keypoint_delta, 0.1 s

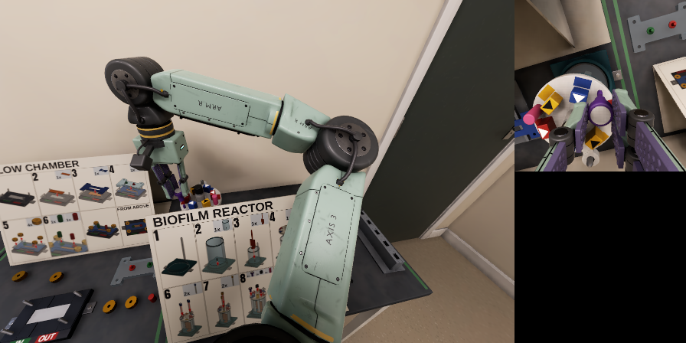R -201 299 331, 0 100 0, -100 0 9, 22. Base. Camera 543, 0 60 80, 100 0 0

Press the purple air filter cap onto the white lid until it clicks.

R501511501492500499508500497 B500500500
